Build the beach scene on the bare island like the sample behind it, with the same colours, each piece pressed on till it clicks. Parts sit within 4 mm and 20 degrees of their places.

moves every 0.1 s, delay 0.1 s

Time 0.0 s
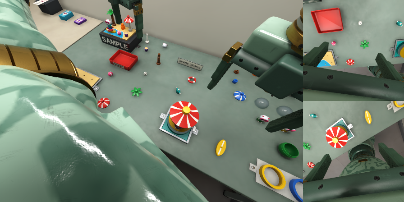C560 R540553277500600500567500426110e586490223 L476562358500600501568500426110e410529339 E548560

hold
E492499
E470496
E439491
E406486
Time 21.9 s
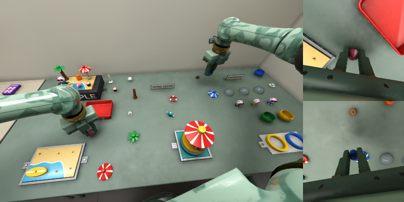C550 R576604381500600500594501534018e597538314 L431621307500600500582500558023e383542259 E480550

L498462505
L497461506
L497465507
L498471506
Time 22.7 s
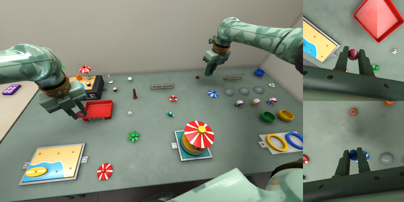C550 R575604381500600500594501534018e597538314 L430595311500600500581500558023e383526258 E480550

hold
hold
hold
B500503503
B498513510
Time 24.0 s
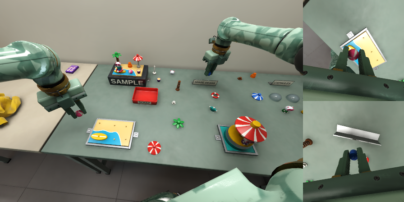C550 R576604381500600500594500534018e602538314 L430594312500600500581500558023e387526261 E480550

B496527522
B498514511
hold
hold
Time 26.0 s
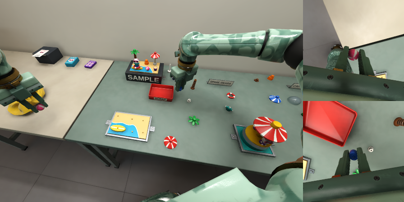C550 R530607354500600500587500549018e591536317 L389594318500600500563500578023e375530248 E480550

R449503468499494501500 L497499500500499500500
R449503468499495500500
R449503468500495500500
R449502468500494501500
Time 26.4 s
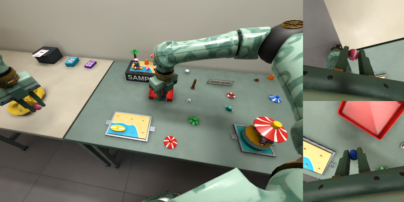C550 R507609340500600500583500556018e576535323 L387594318500600500562500579023e375530248 E480550

R449502468500494501500
R449503468500495501500
R449503468500495501500
R451502469500495500500
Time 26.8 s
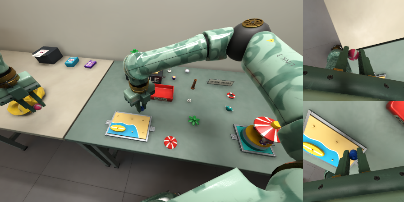C550 R484610326500600500578500563018e556535326 L387594318500600500562500579023e375530248 E480550

R455502471500495500500
R461502476500495501500
R469501480500496501500
R477500485
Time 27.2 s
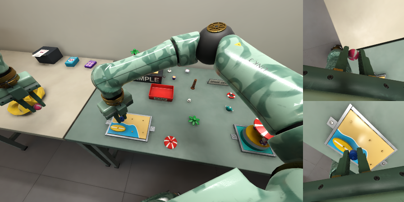C550 R465611315500600500573500569018e535536324 L387594318500600500562500579023e375530248 E480550

R484500490500499501500
R492500495
R498500498500499500500
hold
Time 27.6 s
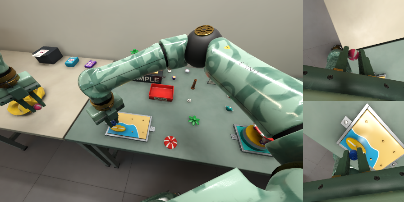C550 R459611311499600500571501570018e528537322 L387594318500600500562500579023e375530248 E480550

hold
hold
R503507501500501500500
R505515502
R504516502
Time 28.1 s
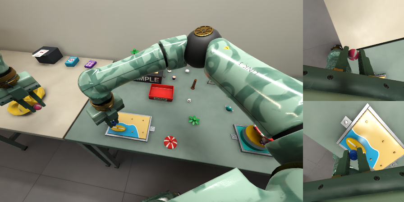C550 R459613311500600500571500570018e528538322 L387594319500600500562500579023e375530248 E480550

R503513502500501500500
R502509500
R501505500
R500504500
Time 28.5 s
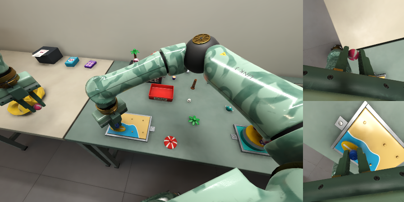C550 R460619312500600499572500569018e528542322 L387594318500600500562500579023e375530248 E480550

R500505499
R500507499
R500509499
hold
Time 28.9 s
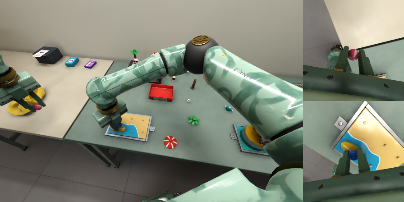C550 R460620313500600500572500569018e528543322 L387594319500600500562500579023e375530248 E480550

hold
R501506499
R501504498
R501503498
hold
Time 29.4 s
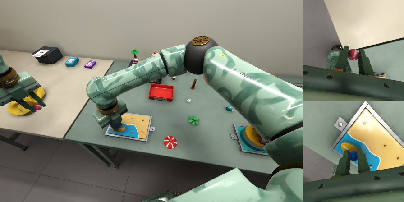C550 R460620313500600500572500569017e528543322 L387594318500600500562500579023e375530248 E480550

hold
R500500499503499503500
R499497500506499505500
R500495500506499506500
R502496499505499506500
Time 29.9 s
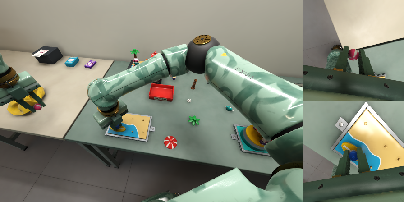C550 R460620312496600504572500570017e530542322 L387594318500600500562500579023e375530248 E480550

R501499499
R500502499501500501500
R500503499
R500503499
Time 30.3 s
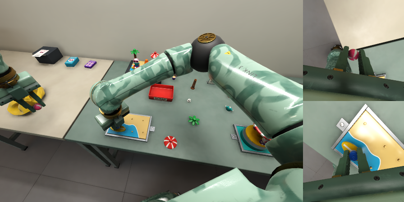C550 R460619312490599509571501570017e532542323 L387594318500600500562500579023e375530248 E480550

R501504500
R501505500
R500504500
R500505499
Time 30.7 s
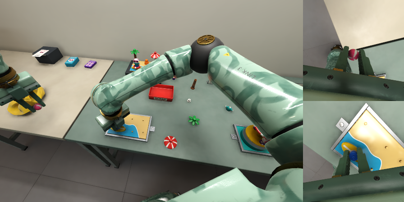C550 R460621312490599509571501570017e532543323 L387594319500600500562500579023e375530248 E480550

hold
hold
R501503500
R501502500
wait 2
R500500500
hold
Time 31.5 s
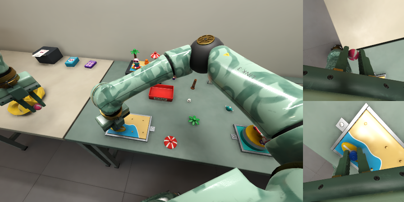C550 R460621312490599509571500570017e532543323 L387594318500600500562500579023e375530248 E480550

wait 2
R501500499500500500510
R501500499500500500509
hold
R500500500
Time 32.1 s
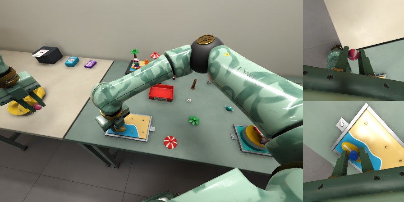C550 R460620312490599509571500570026e532543323 L387594318500600500562500579023e375530248 E480550

hold
R501500500497500496500
R501499499492500491500
R500498499492500492500
hold
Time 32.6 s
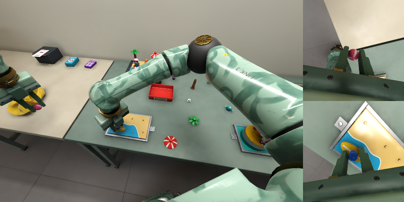C550 R461621312497600503571500570026e529543322 L387594318500600500562500579023e375530248 E480550

R501499499499500500500
R501500499500499500474
R500500500500500500500
hold
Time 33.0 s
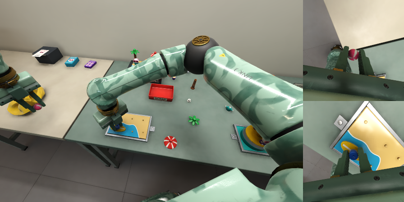C550 R461620312500600499571501571018e528543322 L387594318500600500562500579023e375530248 E480550

hold
hold
R501502500
R500504500
R500505500
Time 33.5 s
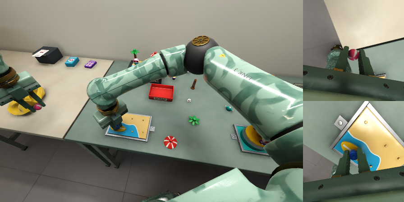C550 R461620312500600499571501570017e528543322 L387594319500600500562500579023e375530248 E480550

R500506500
R500507500
hold
R501505500
R501502500
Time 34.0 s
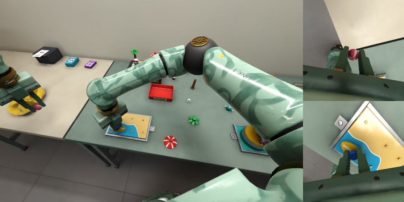C550 R460621312500600500571500570017e528543322 L387594319500600500562500579023e375530248 E480550

hold
hold
R500500500500500500510
hold
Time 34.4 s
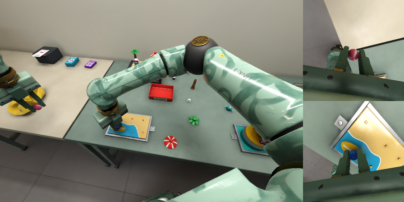C550 R461620312500600500571500570017e528543322 L387594319500600500562500579023e375530248 E480550

R500499500
R501497499 L502499499
R501489499 L513499498
R503480500 L526500496
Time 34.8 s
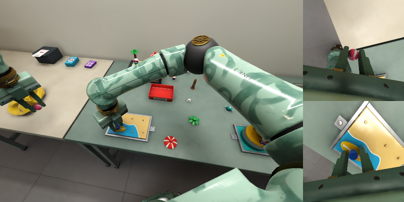C550 R461620312500600499571500570027e528543322 L388594318500600500562500579023e375530248 E480550

R515474505 L541500494
R529474510500501500538 L551499493
R544483515500502500500 L558499493
R554494519500502500500 L560499493
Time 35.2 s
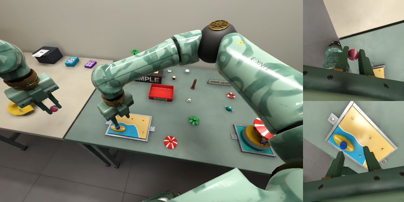C550 R470609315500600500572500570060e536535324 L407594316500600500562500579023e377528250 E480550

R558500521500502500500 L561499492
R559501521 L560500492
R559502520500502499500 L560500492
R558503520500502499500 L560500493
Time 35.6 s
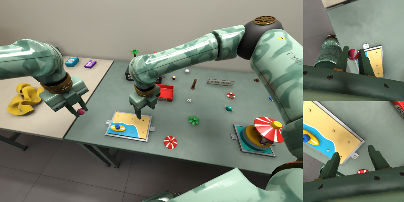C550 R495609324499600500574501568065e561534326 L434594313500600500562500579023e385524259 E480550

R559503520500502499500 L559506493
R559503521500502499500 L557513492
R558502521500502499500 L552522493
R558502520500502500500 L544529494
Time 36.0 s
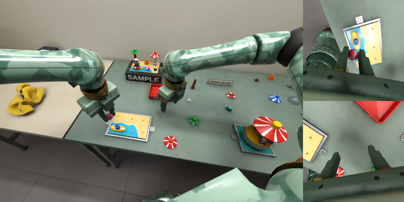C550 R521610333499600500576501565065e586536320 L459598310500600500562500579023e400522271 E480550

R558502520500502500500 L535530495
R558502520500502499500 L526527497
R557502521501502499500 L517522498
R557502521501502499500 L511516498
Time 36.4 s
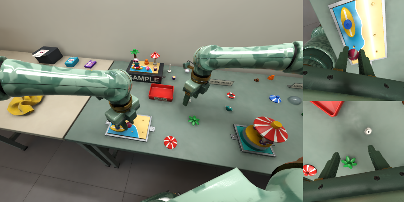C550 R547611342499600499578501563065e605538308 L474611308500600500562500579023e412529279 E480550

R557501520500502499500 L506508499
R557501520
R557502521501502500500
R557502521501502500500
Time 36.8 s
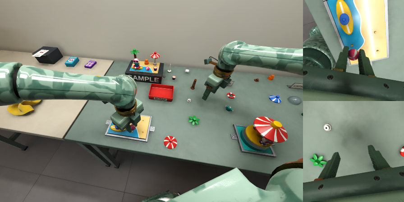C550 R572612351499600499579501561065e615540297 L476614308500600500562500579023e415532280 E480550

R555502520500502499500 L500499499
R551502518500502499500 L500499499500500501500
R544501516501502499500
R536500513
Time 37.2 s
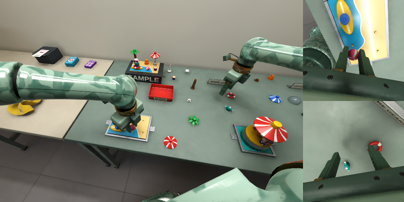C550 R596613359499600499581501559065e619541293 L476614308500600500562500579023e415532280 E480550

R526500510e498497503
R517500507
R508500504
R503500501500501500500
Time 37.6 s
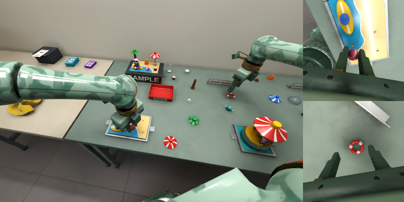C550 R607614362499600499581501558065e618541294 L476614308499600500562500579023e415532280 E480550

hold
R499499500
hold
hold
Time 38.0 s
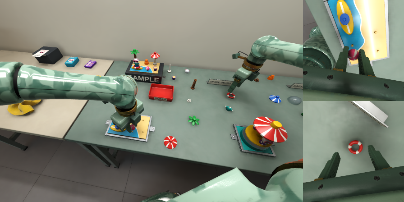C550 R607614363499600499582501558065e618541294 L476614308499600500562500579023e415532280 E480550

hold
R499499499
hold
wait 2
R502508499500500500494
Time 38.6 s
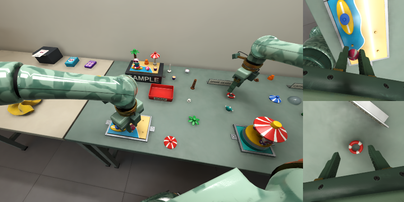C550 R607613363499600499582501558065e618541294 L476614308499600500562500579023e415532280 E480550

R504517498
R505523497
R505525497501500499500
R502520498
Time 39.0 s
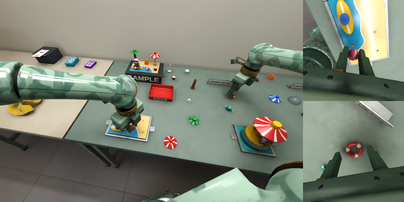C550 R608622362500600499582501558059e617542295 L476614308499600500562500579023e415532280 E480550

R501513499
R500506500
R500501500
hold
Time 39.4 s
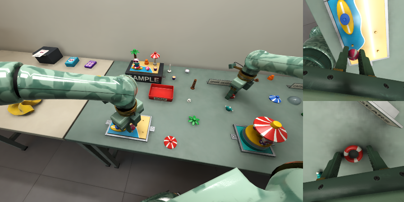C550 R609626362500600500582500558059e617544296 L476614308499600500562500579023e415532280 E480550

hold
R500501500500500500460
R500501500500500500460
R500501500500500500460
R500501500500500501490
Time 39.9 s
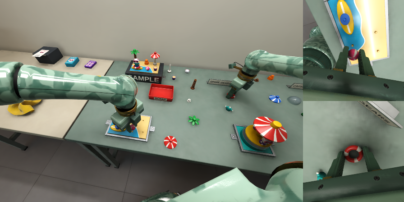C550 R609626362501600500582500558042e617544296 L476614308500600500562500579023e415532280 E480550

R500501500500500501490
R500501500500500500490
hold
hold
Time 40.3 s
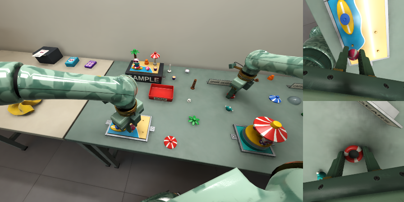C550 R609626362500600500582500558042e617544296 L476614308500600500562500579023e415532280 E480550

hold
hold
L499506500
L497511500
L497512499
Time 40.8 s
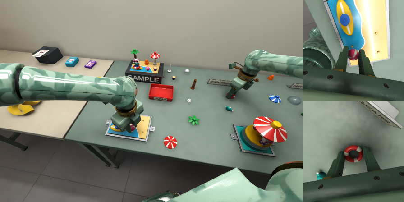C550 R609626362500600500582500558042e617544296 L476616308499600500562500579023e415533281 E480550

L498510499
L500507500
L500505500
L500505500
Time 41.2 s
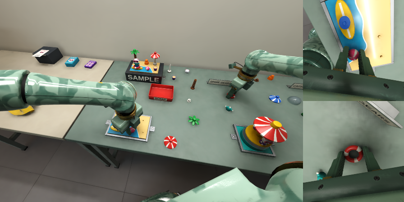C550 R609626362500600500582500558042e617544296 L475620308499600500562500579023e415536281 E480550

L500505500
L501504500
L501504500
hold
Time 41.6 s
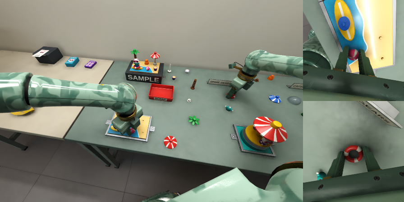C550 R609626362500600500582500558042e617544296 L475622308499600500562500579023e415537281 E480550

hold
L501501500
L501499500
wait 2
R500491500 L501499500500500499510
R499480499
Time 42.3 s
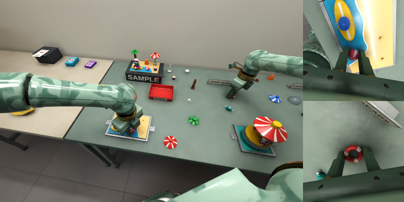C550 R609626362500600500582500558042e617544296 L475622308499600500562500579023e415537281 E480550

R496467498500497500500
R489460495500494500500 L500497499
R472464489500492500500 L500489499
R456475484499490500500 L498480499
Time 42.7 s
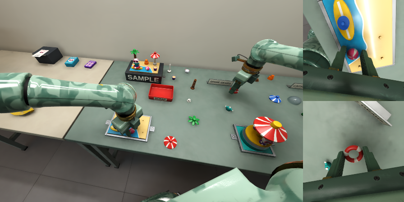C550 R606614361500600500579500561042e619541292 L475622308500600500562500579033e415537280 E480550

R447487481499490500500 L489472496
R443496480500490500500 L478468492
R442500479500490500500e493496511 L465472487
R442500479499490500500 L453480483
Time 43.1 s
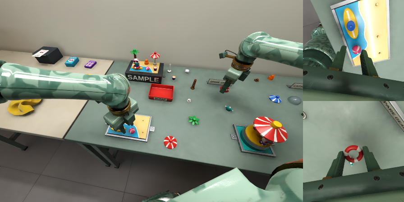C550 R585607354500600501569499572042e619540292 L470610306500600500562499579033e409529277 E480550

R442500479499490501500 L447487481
R442501478499490501500 L445490480
R442500479500490501500 L445491479e457499460
R442500480500490500500 L445491479e460500456
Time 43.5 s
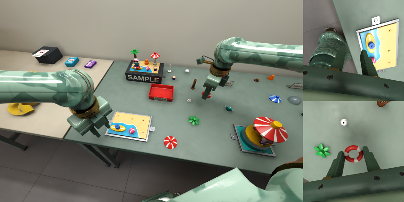C550 R560607345500600500557500582042e613539300 L448603299501600501562499579033e390523263 E480550

R443500480499490500500 L445491480e464501453
R443500479499490501500 L446491480
R443501479500490501500e459495528 L448492480
R444500480500490500500 L451493482
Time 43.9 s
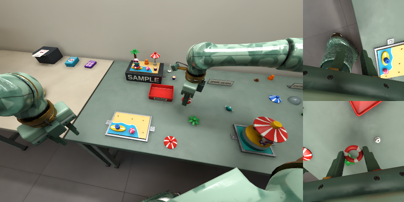C550 R534607337500600500544500590042e600538312 L424599290501600501562499579033e373524242 E480550

R444499480500490500500 L458494485
R444500480500491501500 L466494487
R444500480500491501500 L474496490
R444500480500490501500 L482497494
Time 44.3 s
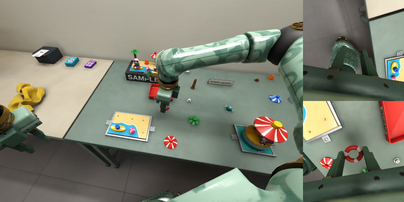C550 R509607328501600500531500595042e578535323 L406596283501600500562499579033e366526224 E480550

R443500480500490501500 L490498497
R444500480500490501500
R447500481500491501500
R450500483500492501500
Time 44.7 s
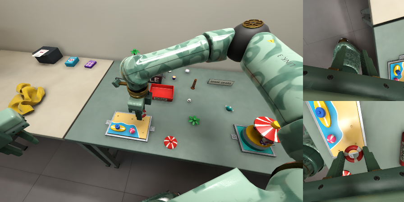C550 R484608319501600500516500599042e553536326 L401595281500600500562500579033e365527220 E480550

R457499486500493501500
R466499488500494501500
R475500492500495501500
R483500495
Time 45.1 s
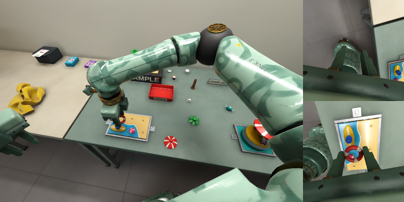C550 R464608313500600500505500600042e534537324 L401595281500600500562500579033e365527220 E480550

R492499497500498500500
R498499499
hold
hold
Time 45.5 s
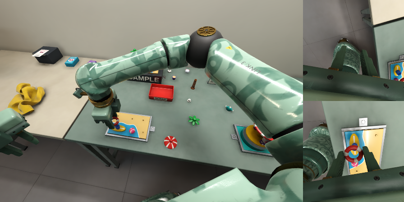C550 R459608311500600500501500600042e529538322 L401595281500600500562500579033e365527220 E480550

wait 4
R501500500
L501499500
hold
R501499499
hold
R501504500 L501500499
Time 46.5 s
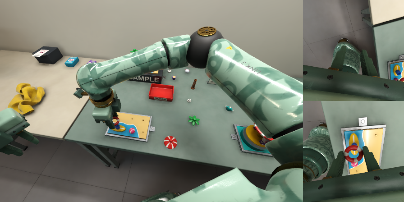C550 R460608311500600499501501600042e529538322 L401595282500600500562500579033e365527220 E480550

R502512500
R502516500501500501500
R502515500
R501512500
